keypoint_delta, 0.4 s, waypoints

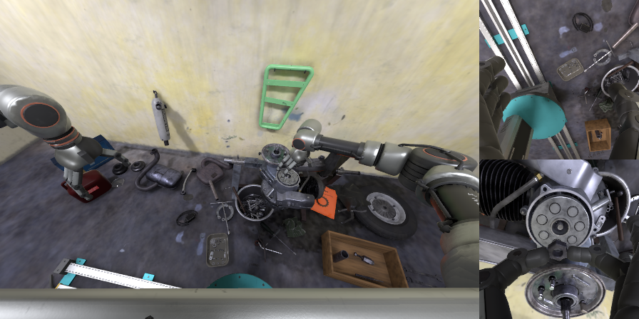R 277 634 504, 0 100 -1, -93 -1 -37, 17, tips 0 -19 129, 23 79 145, 0 15 130, -23 79 144. L -420 412 291, 0 100 0, 54 0 84, 116, tips 0 67 145, 23 -66 146, 0 -66 147, -23 -66 147. Base. Head 0 49. Camera 1110, 0 75 66, 100 0 0

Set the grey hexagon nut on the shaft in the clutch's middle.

R497532506486501496514501507t500504499i500500500m500494497r500500500 L500500500502500504497500496t500500500i500500500r500500500
